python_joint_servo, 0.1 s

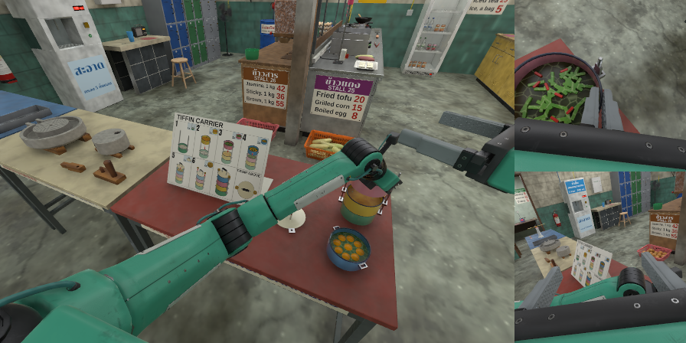R joints 45 32 -9 137 -115 69 16, 509 -127 483, 63 78 -7, 78 -63 -2, 110. L joints 57 -5 -47 73 -142 67 2, 727 -188 194, 46 -57 -68, -78 -63 0, 5. Torso joints 593. Base. Camera 137 26 645, 73 25 -63, 32 -95 0
right.servo_j([0.787, 0.560, -0.162, 2.392, -2.011, 1.201, 0.275])
right.gripper.move(0.110)
left.servo_j([0.996, -0.092, -0.827, 1.269, -2.473, 1.177, 0.038])
left.gripper.move(0.005)
torso.move(0.593)
base.move(0.000, 0.000, 0.000)

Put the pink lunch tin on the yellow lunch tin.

left.servo_j([0.969, -0.087, -0.842, 1.257, -2.483, 1.140, 0.031])
left.gripper.move(0.000)
